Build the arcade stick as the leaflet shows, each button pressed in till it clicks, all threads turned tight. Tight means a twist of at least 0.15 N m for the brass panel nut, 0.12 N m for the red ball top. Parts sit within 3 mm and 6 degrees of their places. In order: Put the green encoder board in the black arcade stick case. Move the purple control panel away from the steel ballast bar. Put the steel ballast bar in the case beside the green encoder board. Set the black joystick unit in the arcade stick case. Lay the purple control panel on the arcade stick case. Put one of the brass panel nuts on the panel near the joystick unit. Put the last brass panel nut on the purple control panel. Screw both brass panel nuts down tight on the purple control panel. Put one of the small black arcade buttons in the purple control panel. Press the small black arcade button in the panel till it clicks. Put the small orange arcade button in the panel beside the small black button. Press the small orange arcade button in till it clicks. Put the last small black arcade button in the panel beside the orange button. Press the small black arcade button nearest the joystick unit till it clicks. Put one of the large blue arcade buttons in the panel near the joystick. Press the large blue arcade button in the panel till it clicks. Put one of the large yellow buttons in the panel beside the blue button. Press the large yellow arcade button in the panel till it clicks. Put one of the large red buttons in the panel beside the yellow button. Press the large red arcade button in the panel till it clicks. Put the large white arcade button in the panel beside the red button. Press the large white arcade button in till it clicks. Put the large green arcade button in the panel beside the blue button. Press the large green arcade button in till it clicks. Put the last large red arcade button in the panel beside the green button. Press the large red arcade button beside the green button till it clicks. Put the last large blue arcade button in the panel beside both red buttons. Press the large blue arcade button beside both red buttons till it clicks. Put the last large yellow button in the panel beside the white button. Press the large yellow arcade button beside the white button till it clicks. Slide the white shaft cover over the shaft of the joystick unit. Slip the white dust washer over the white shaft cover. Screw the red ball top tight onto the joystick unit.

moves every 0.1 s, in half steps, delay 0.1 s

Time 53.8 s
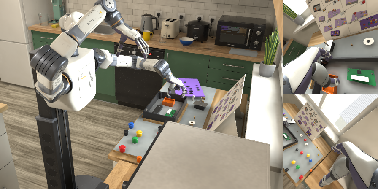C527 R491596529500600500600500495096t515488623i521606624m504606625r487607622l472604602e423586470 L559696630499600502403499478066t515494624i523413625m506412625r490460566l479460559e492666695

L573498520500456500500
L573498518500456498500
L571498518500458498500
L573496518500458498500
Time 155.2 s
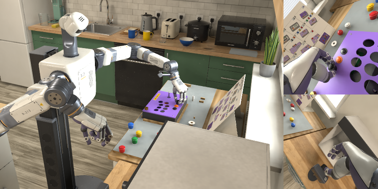C527 R464647444500600500600500505035t515522624i523572626m506572625r490541566l479539560e370639451 L561703626500600500438500579015t515468624i524438626m506438625r490458556l478458551e489648703

L500502500t500495499i500503499m500502499
Lt500501500i500499500m500499500r500501500
Lt500503500i500496500m500497500r500501500
Lt500504500i499495500m500495500
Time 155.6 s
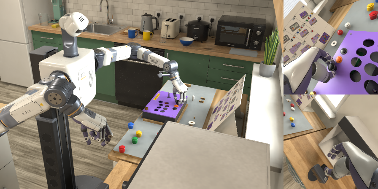C527 R464647444500600500600500505035t515522624i523572626m506572625r490541566l479539560e370639451 L561703626500600500438500579018t514470624i524436626m506437625r490458556l478458551e489648703

L500496500t501508500i499491500m500491500r500500503l500500503
L500482500498498498500t501506500i500494500m500493500r500501504l500501503
L502468498494498496500m500496500r500501507l501502506
L508466490490500490500t500501500l500501504
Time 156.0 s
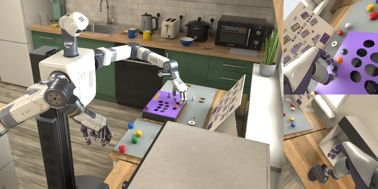C527 R464647444500600500600500505035t515522624i523572626m506572625r490541566l479539560e370639451 L561701626501600499438501578034t515477624i523428625m506429625r490459560l478459554e489648703

L515476480486502488500i500501500r500500504l500500503
L517498475486500488500l500500502
L515518480490500492500r500500502
L508534488
